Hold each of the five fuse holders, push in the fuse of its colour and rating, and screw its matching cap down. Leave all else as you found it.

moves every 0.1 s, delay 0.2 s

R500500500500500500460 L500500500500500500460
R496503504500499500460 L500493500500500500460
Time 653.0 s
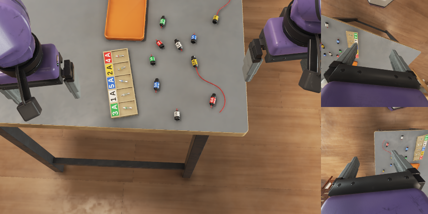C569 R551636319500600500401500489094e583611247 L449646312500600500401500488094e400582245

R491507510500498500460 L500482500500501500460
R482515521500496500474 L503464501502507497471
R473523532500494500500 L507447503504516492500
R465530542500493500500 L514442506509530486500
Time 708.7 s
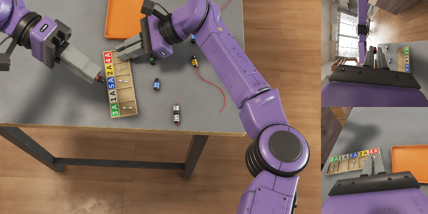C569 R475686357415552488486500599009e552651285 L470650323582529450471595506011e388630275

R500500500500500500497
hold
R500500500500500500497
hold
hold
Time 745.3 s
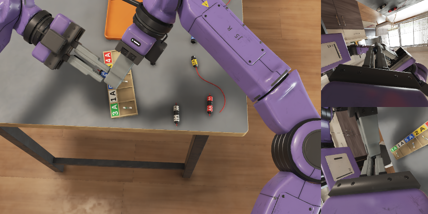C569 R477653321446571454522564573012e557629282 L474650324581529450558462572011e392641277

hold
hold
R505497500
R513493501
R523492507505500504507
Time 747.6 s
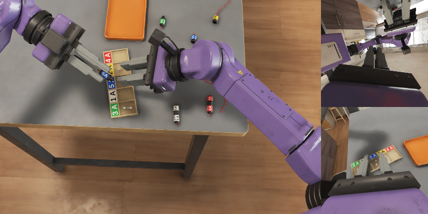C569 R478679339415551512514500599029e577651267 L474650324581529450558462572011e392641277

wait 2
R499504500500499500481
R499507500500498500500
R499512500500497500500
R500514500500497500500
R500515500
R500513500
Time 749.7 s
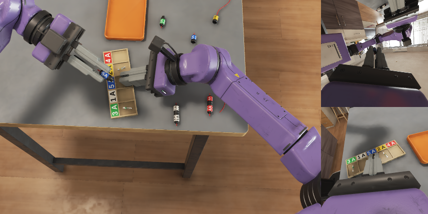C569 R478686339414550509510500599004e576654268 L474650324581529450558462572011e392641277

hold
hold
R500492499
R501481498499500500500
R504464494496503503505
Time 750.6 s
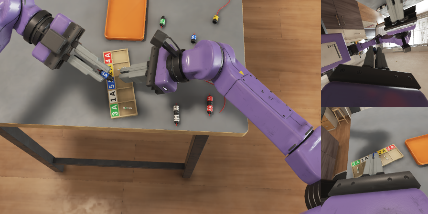C569 R479678338413548510513503599004e578651266 L474650324581529450558462572011e392641277

R525456451460517533500
R513461460460514533500
R498467474465510529500
R487476490476506520500
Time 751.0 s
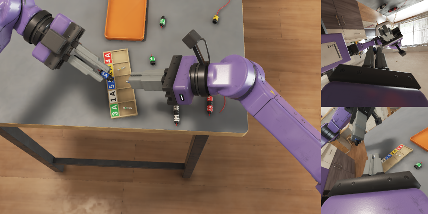C569 R486662326405528514524538589004e589648251 L474650324581529450558462572011e392641277

R483485501
R487492505
hold
hold
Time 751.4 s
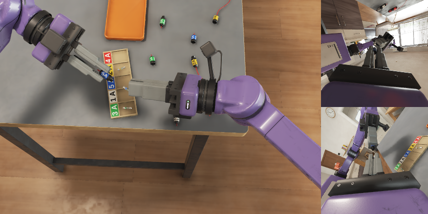C569 R485653320402508517518569570004e591647245 L474650324581529450558462572011e392641277

hold
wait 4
R498499500499500499500
R496499501499499498500
R494498502
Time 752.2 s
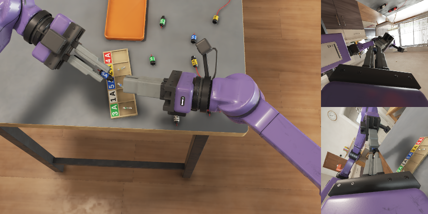C569 R483652321402507517518570569004e591647246 L474650324581529450558462572011e392641277

R494498503
R494498503
R496498503
R496499502
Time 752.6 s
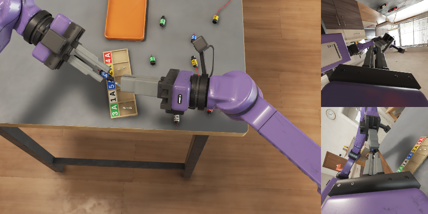C569 R482652321402509516518570569004e590648248 L474650324581529450558462572011e392641277

R496498503
R496499502
hold
hold
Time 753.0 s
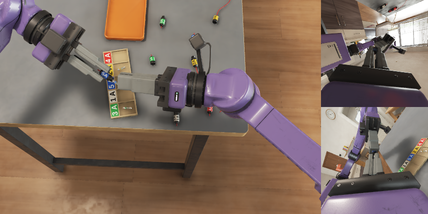C569 R480651322402509516518570569004e589648250 L474650324581530450558462572011e392641277

hold
R498499501
R496498502
R493497504
R492497505
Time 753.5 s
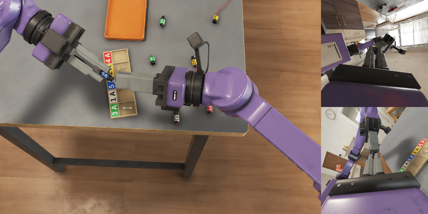C569 R479651322402509516518570569004e589648250 L474650324581530450558462572011e392641277

R491497505
R491497505
R492497505
R493498504
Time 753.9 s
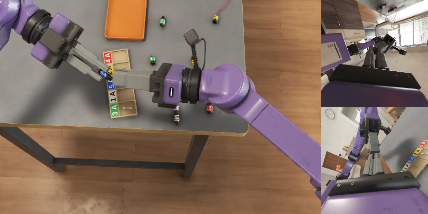C569 R478650324402510516518570569004e588648252 L473650325581529450558462572011e392641277

hold
R495498502
hold
hold
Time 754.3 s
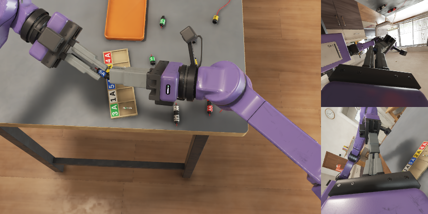C569 R476650324402510516518571569004e587648254 L473650325582530450558462572011e392641277

R495498502
R495498503
R494498503
R494497503 L506501496
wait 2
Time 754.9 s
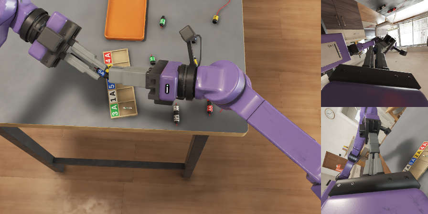C569 R476650325402510515518571568004e587648254 L472650325582530450558462572011e392641277

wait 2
R500500499
R505502496500501501510
R506502496500501501509
R504502497
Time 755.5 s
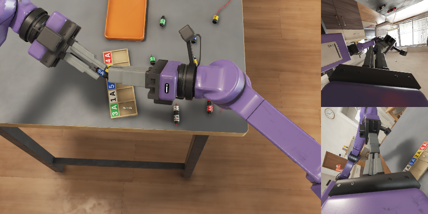C569 R476649325402510515518571569004e587648254 L472650325582530450558462572011e392641277

hold
R502501498500500500515
R510500494499500500500
R520501490495501499500
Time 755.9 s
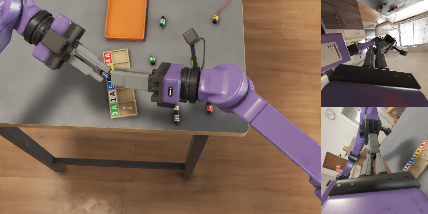C569 R478650324402509516518571568013e588648252 L474650324581529450558462572011e392641277

R532502491483503497500
R540504496469505494500 L500500500499500501500
R540505504455508491500 L500500500493497505500
R537507512447511489500 L500500500485494510500
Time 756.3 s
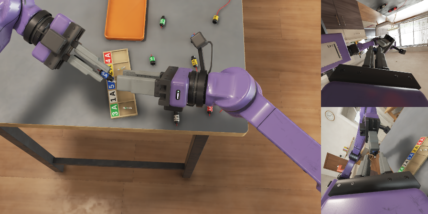C569 R482650322402511517520574564028e590647248 L474650324581529450558462572011e392641277

R532508519441516488500 L500500500472490517500
R528509524439521487500e494495518 L499500500461486524500
R526509528437526486500e489495524 L499500500451482530500
R524510530437531485500e486495529 L500499500446480534500
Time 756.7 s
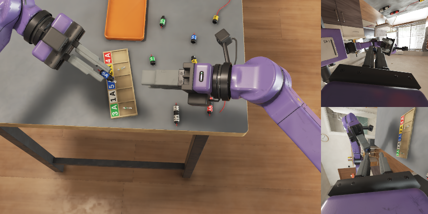C569 R494652324406530516532593517028e591643245 L474650324581530450557477579011e392640277

R523510532438536485500e483491532 L499499500443479535500
R522511533440541484500 L499499500441479536500
R521511533443545484500 L499500500441479536500
R519512534446548483500 L500500500441479537500
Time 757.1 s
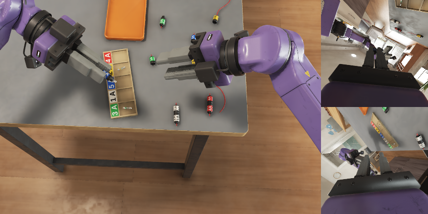C569 R502655333417554514540574446028e588642253 L474650324581530450537540584011e392637277

R518512534450551482500 L500500500441479537500
R518513535454554481500 L500500500441478537500
R517513535458558480500 L500500500440478536500
R517514535462560480500 L500500500440478536500e501494499
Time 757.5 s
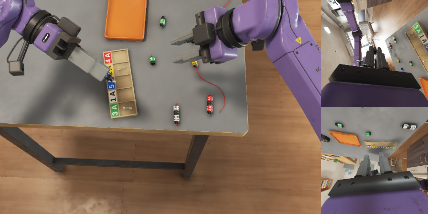C569 R508659342433573511514527405028e580636264 L474650324581529450500586550011e392633276

R516516535467563479500 L500500500440479536500
R516518536471564479500 L499500500441479536500
R515520536476566478500 L499500500441479536500
R515523536480566478500 L499500500441479537500
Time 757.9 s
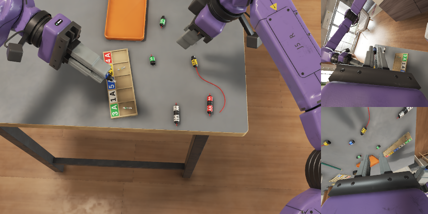C569 R514664355459591507448483417028e568629275 L474650324582529450455586476011e393631276

R513528533486563478500 L500499499440479537500
R511532529490555480500 L500500500440479537500
R507533521495539485500 L500500500440478536500
R504530513498523491500 L500500500442479536500
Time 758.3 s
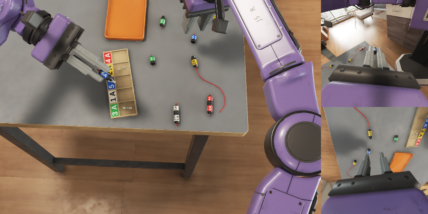C569 R519670366486599502404487477028e550626285 L474650324582529450443530424011e394628276

R501521506 L500499500445480533500
R501512502 L501499499451483530500
L501499499461486524500
L500500499472490518500
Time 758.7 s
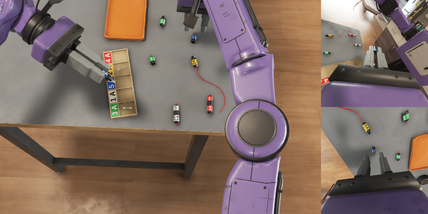C569 R521680371499600500401499512028e538630289 L474650324582529450465457417011e395626275

L499500500483494510500
L499500500492497505500
hold
L500500500
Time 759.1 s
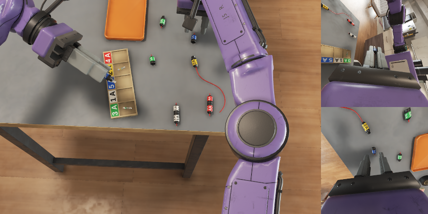C569 R521681371500600500401500512028e538631289 L474650324582529450488424436011e395625275

hold
hold
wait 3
R500504500500501499493
R500508500
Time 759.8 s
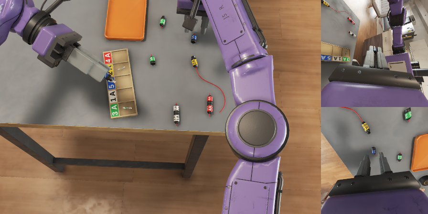C569 R521681371500600500401500512028e538631289 L474650324582529450490422438011e396625275

R500513500
R500516500
R500517500
R500516500
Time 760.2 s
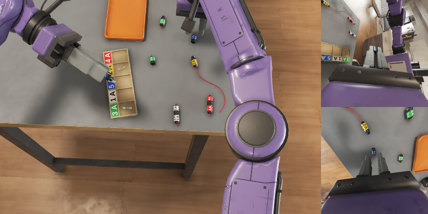C569 R521684371500600500401500513021e538632289 L474650324582529450490422438011e396625275

R500513500
R500511500
hold
hold
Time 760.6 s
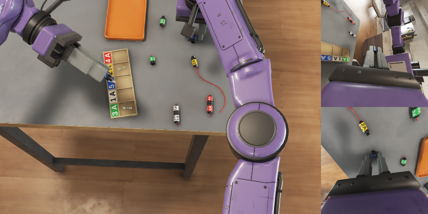C569 R521689371500600500401500513021e539634289 L474650324582529450490422438011e396625275

hold
hold
R500500499500500500479
hold
hold
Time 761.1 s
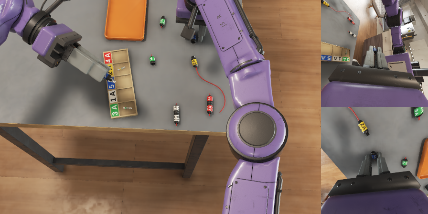C569 R521690371500600500401500513021e539635289 L474650324582529450490422438011e396625275

hold
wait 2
R499489500
R499477499501498500500
R498458496502492499500
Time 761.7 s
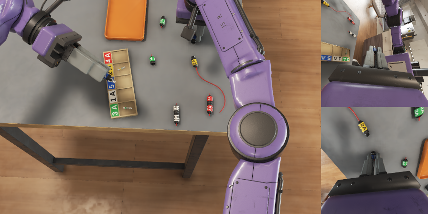C569 R521690371500600500401500513012e540635289 L474650324582529450490422438011e396625275

R497445491505484496500
R493439483509468492500
R490440475512454487500
R488448468513443481500
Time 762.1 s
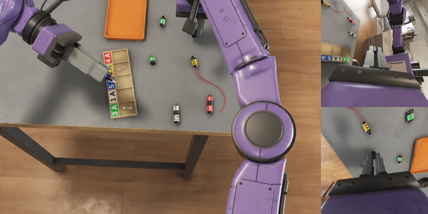C569 R521680371501600502400501506012e542629288 L474650324582529450490422438011e396625275

R486457465512438476500
R485467464510437472500
R484474465508437468500
R484479466506439465500
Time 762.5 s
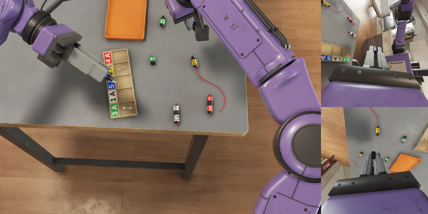C569 R518662362513597521413521456012e555618280 L474650324582529450490422438011e396625275

R484481466504441461500
R484484466502444458500
R484485466500446454500
R484488467498449451500
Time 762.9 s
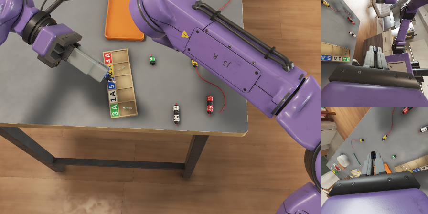C569 R513655353524589540462546420012e561610272 L474650324582529450490422438011e396625275

R483489467497452449500
R483491467495456446500
R482492467494459444500
R482493468492463441500
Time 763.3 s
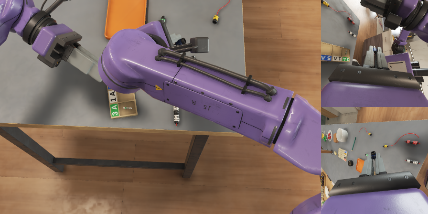C569 R508650341537571561545544422012e560600266 L474650324582529450490422438011e396625275

R481495469491466439500
R481496469490470437500
R480498470489474436500
R477500471488479435500
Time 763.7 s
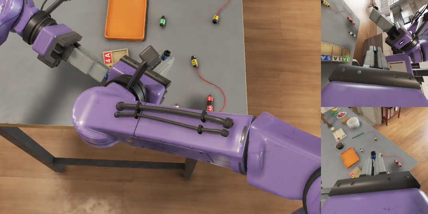C569 R503648332544552573585503447012e549588260 L474650324582529450490422438011e396625275

R475504474488483434500
R471510479488488439500
R468515487490492446500
R470517495493496463500e438515504
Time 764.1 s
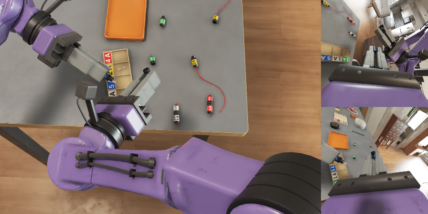C569 R496647322550527583575439475011e526578253 L474650324582529450490422438011e396625275

R475516502496498479500e463518514
R485511504
R493507503499499498500
hold
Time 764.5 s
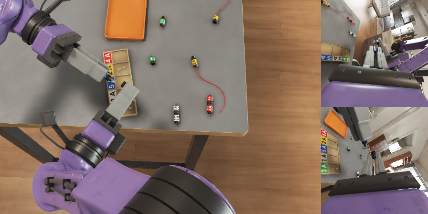C569 R487652318552506585532406488011e503581252 L474650324582529450490422438011e396625275

hold
hold
hold
hold
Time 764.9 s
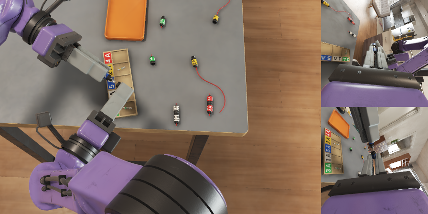C569 R484654319551505586528405489011e502583255 L474650324582529450490422438011e396625275

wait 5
R499499501500501499500
R498498502
R496498503
R495497503
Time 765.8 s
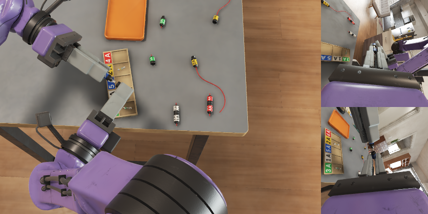C569 R484654319551505586528405489011e502583255 L474650324582529450490422438011e396625275

R494498503
R495498503
R495498503
R496498503
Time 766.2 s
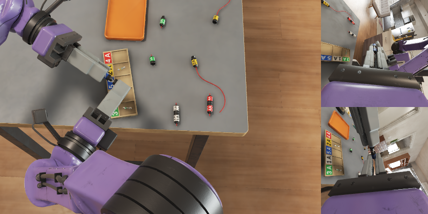C569 R482653320552505585527404489011e501583255 L474650324582529450490422438011e396625275

R496499502
R497499502
hold
R498499501
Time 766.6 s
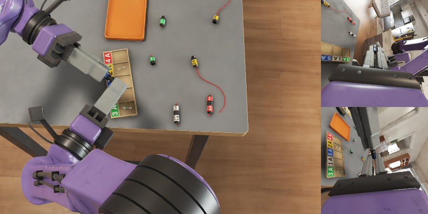C569 R481653321552505585527404489011e500584255 L474650324582529450490422438011e396625275

hold
hold
R499500501491497506500 L501500499519507488500
R499500501482494512500 L502500499539514476500
R499500501475491516500 L502500499556520465500
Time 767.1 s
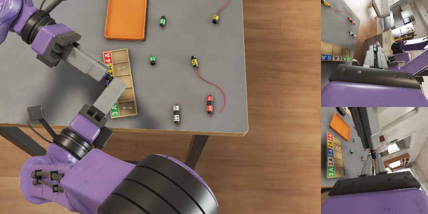C569 R481653321552505585527404489011e500584255 L473650324582529451490422438011e395625275

R500500501472489518500 L503500499562523461500
R499501500472489518500 L502500499564524460500
R498500500471489519500 L501500499564524460500
R498500500471489519500 L501500499565524460500
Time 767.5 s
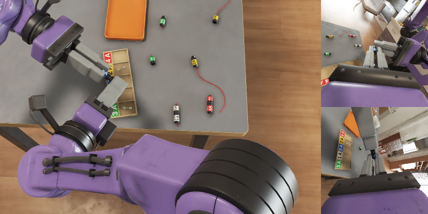C569 R481653321541535584542411516011e518581258 L474650324582528450456476414011e395627275

R498500500471489519500 L502500499565524459500
R499500500471489519500 L502499499565524459500
R499500500471489519500 L502500499564524459500
R498500500472489519500 L501499499564524460500
